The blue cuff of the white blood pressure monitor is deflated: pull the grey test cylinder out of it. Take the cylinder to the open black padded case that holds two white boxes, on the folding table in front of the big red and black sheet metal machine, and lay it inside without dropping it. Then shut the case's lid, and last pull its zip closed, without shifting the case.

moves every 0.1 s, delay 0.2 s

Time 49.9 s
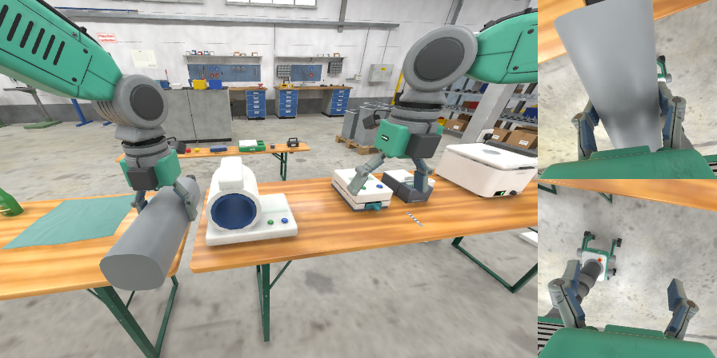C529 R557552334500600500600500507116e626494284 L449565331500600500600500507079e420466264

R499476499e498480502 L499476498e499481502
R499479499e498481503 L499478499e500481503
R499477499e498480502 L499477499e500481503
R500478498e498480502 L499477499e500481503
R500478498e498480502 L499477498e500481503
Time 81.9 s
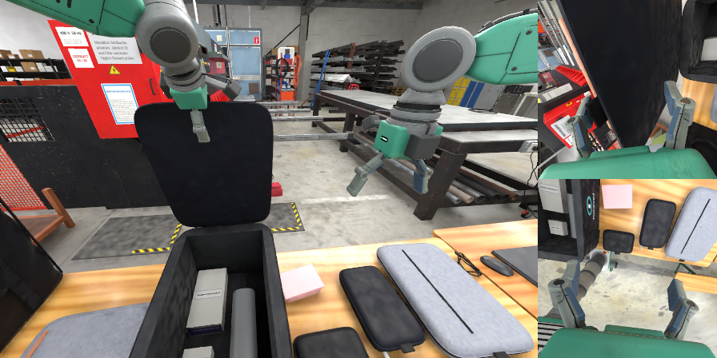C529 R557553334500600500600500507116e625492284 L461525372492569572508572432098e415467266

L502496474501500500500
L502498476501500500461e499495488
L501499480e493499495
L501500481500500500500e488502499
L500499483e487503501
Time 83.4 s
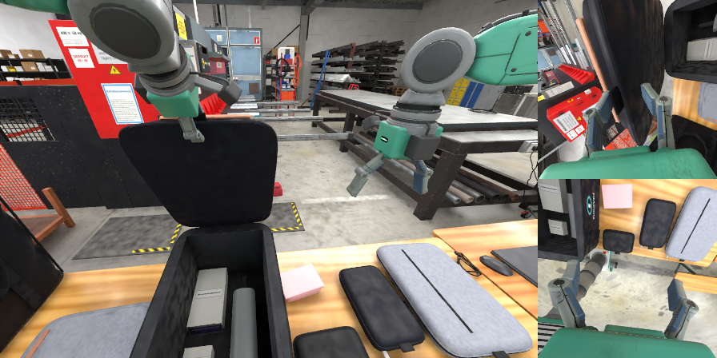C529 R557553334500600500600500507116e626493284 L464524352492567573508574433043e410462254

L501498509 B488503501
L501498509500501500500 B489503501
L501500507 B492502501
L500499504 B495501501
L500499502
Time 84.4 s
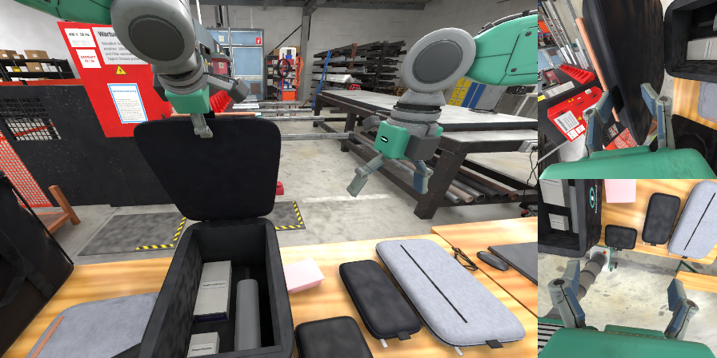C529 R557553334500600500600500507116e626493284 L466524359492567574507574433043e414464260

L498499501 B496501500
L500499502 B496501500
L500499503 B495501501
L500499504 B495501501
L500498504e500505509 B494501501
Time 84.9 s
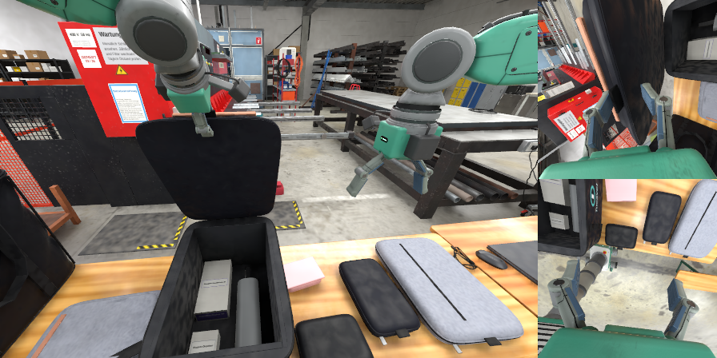C529 R557553334500600500600500507116e625492284 L467524361492567574507574433043e414464261

L500498504 B494502501
L500498505 B493502500
L500498506 B493502500
L501499506 B492502501
L501499506 B492502501
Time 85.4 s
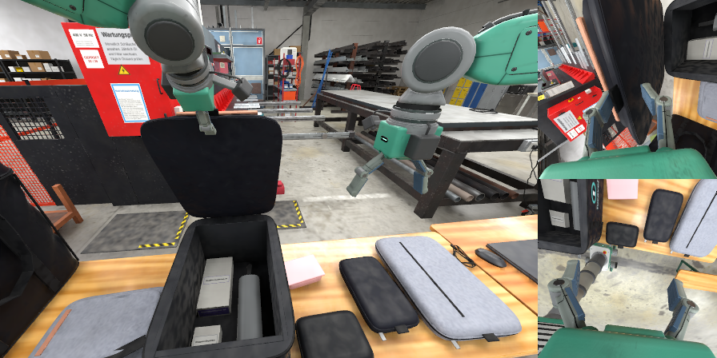C529 R557553334500600500600500507116e625492284 L467524364492567574507574433043e414466264

L501498506 B492502501
L502499507 B491502501
L502499508 B491502501
L501498508501501500500 B491502501
L501498508 B490503501
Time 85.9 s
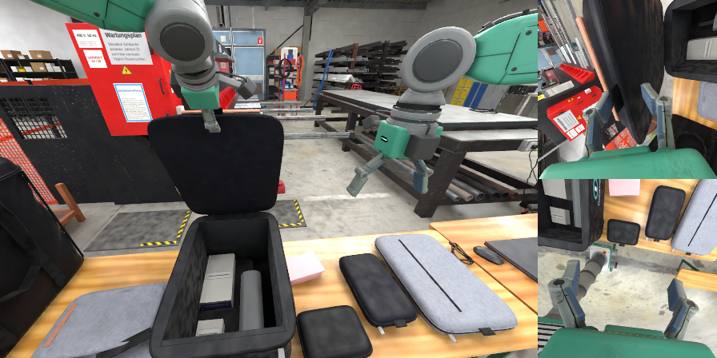C529 R557553334500600500600500507116e625492284 L469524369492567574507574433043e417467267

L501499508 B490503501
L501498508 B490503501
L501498508 B490502501
L502499509 B489502501
L502499509 B489502501
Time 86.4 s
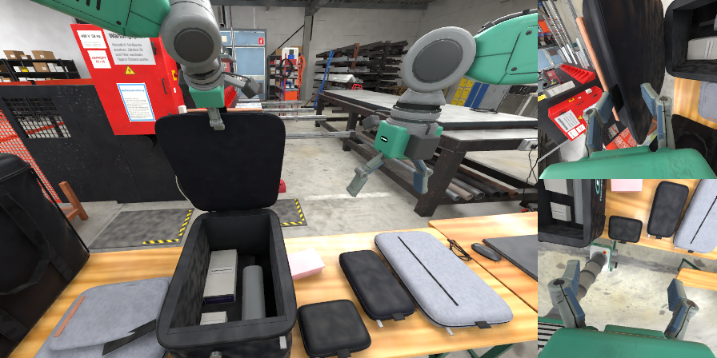C529 R557553334500600500600500507116e625492284 L470524374493567574506574434043e419469271

L502498508 B489503501
L502498508 B490503501
L501499509500501500500e503510513 B490503501
L501499510e502510514 B490503501
L500499509 B489503501
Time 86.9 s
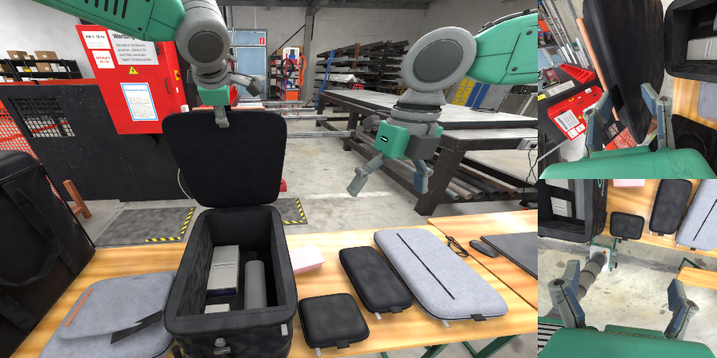C529 R557553334500600500600500507116e625492284 L472524380493567574506574433043e421472275

L501498508 B489502501
L502498507 B490502502
L503498508 B490502502
L502499509 B490503501
L501499508 B491503501
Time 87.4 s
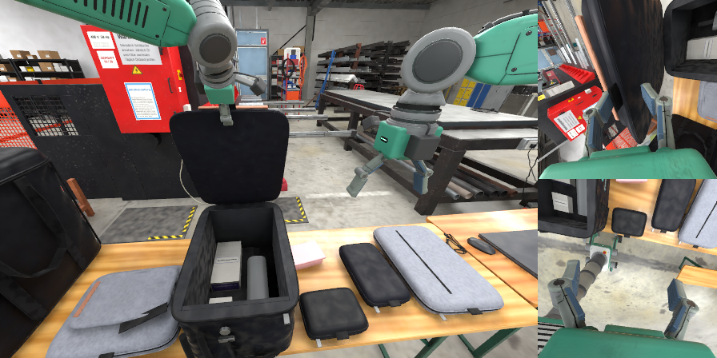C529 R557553334500600500600500507116e626492284 L473524386493567574506574433043e423475280

L501498507 B491502501
L500498507 B491502501
L501498506 B491502501
L502499506 B492502500
L501499506 B492502500
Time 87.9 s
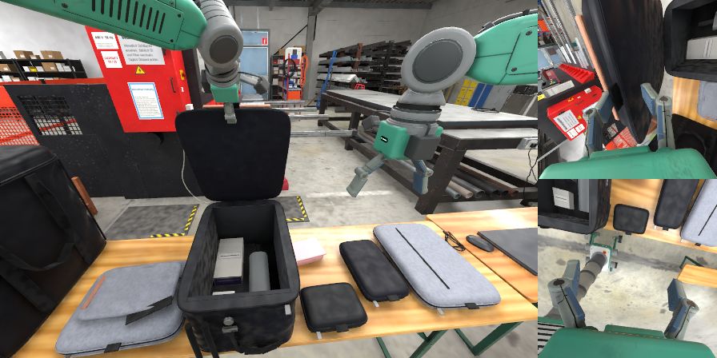C529 R557553334500600500600500507116e625492284 L475524391493567574506574433043e426478283

L501498506 B493502501
L500498505 B493502501
L500499505500501500500 B494502501
L500499504 B494501501
L500498503 B495501500
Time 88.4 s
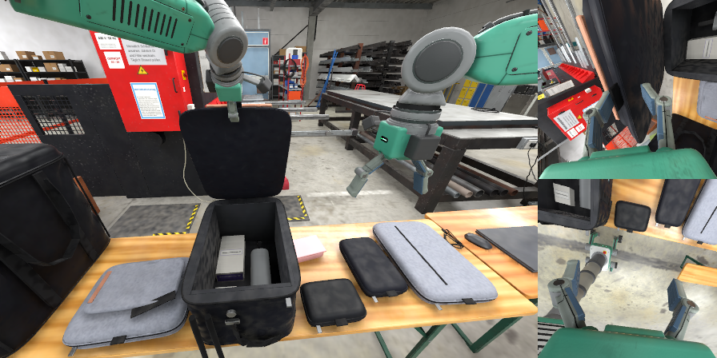C529 R557553334500600500600500507116e625492284 L476524395493567574506574433043e428481286

L501499503 B495501500
L501499502 B496501501
L499498502 B496501501
L499498501 B497501500
L499499501 B497501500
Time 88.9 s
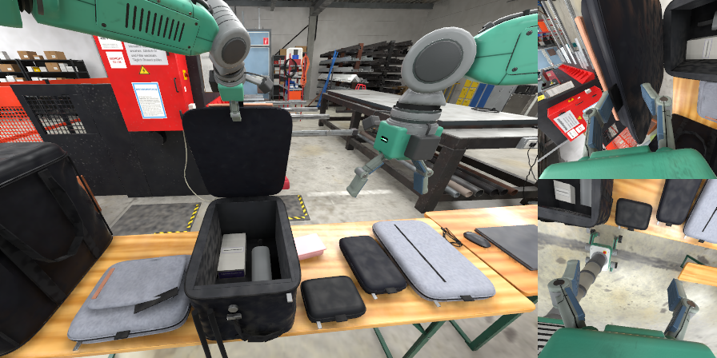C529 R557553334500600500600500507116e625492284 L477524398494567574505574433043e430483288

hold
hold
L499498499 B499500500
L500498501
L500499502 B496501500
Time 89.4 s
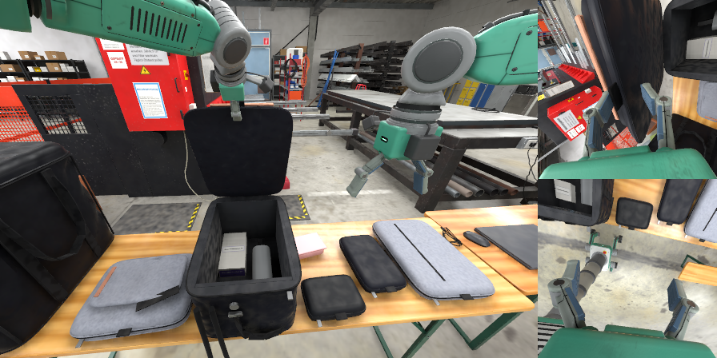C529 R557553334500600500600500507116e625492284 L477524399494567574505574433043e430484289

L501499505 B493502501
L501498506 B491502501
L500497505 B491502501
L500499504 B492502501
L499499503 B495502501
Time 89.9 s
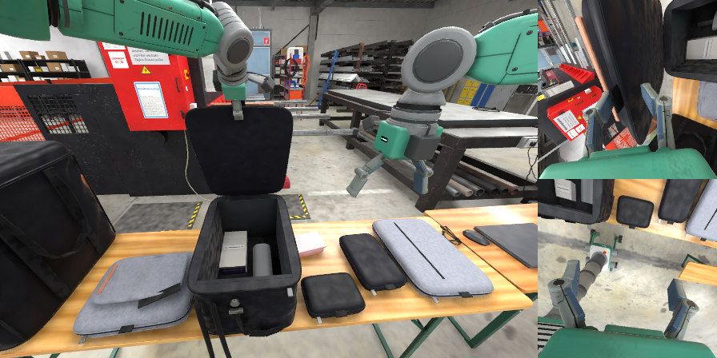C529 R557553333500600500600500507116e625492284 L478524402494567574505574433043e432486291

L499499501
hold
hold
hold
hold
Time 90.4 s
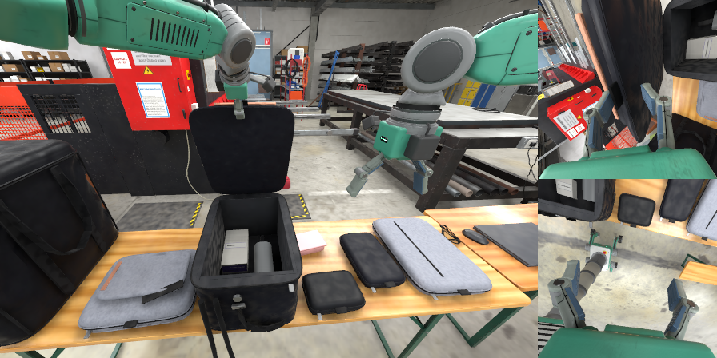C529 R557553334500600500600500507116e625492284 L479524404494567574505574433043e434488293

hold
hold
L498500496
L500504486501500500500
L501508474
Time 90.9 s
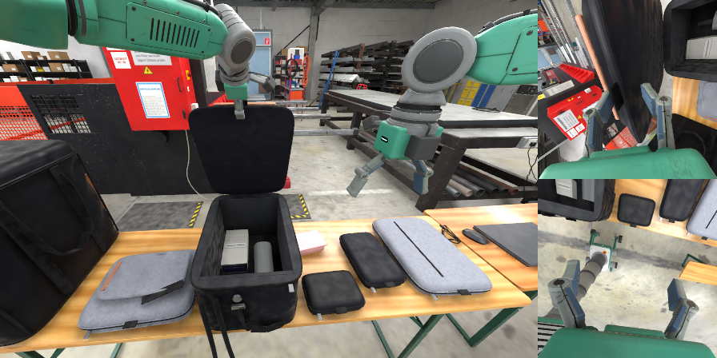C529 R557553333500600500600500507116e625492284 L479524404494567574505574433043e434488292

L502510466502501500500
L502512465502501499500
L502515464502500499500e498484482
L502519463503500500500e503484481
L502522463506500501500e512483478
